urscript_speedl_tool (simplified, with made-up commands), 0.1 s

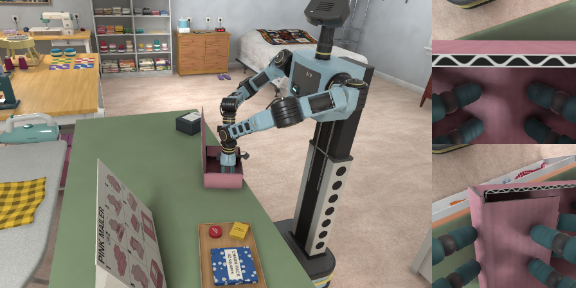R 83 739 1244, 0 93 -37, 0 -37 -93, 44, tips 19 -30 114, 19 30 114, -19 31 115, -19 -30 114. L 78 797 1121, 0 100 0, 0 0 -100, 37, tips 19 26 111, 19 -26 111, -19 -26 111, -19 26 111. Base. Camera 1655, 2 49 87, 100 -4 0

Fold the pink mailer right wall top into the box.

right: speedl(in_tool([-0.005, -0.015, 0.041, 0.70, 0.00, 0.00]), a=5)
right: rq_move(154)
right: set_thumb([0.000, 0.000, 0.000])
right: set_index([0.000, 0.000, 0.000])
right: set_middle([0.000, 0.000, 0.000])
right: set_ring([0.000, 0.000, 0.000])
left: speedl(in_tool([0.000, 0.000, 0.000, 0.00, 0.00, 0.00]), a=5)
left: rq_move(158)
left: set_thumb([0.000, 0.000, 0.000])
left: set_index([0.000, 0.000, 0.000])
left: set_middle([0.000, 0.000, 0.000])
left: set_ring([0.000, 0.000, 0.000])
set_base([0.000, 0.000, 0.00])
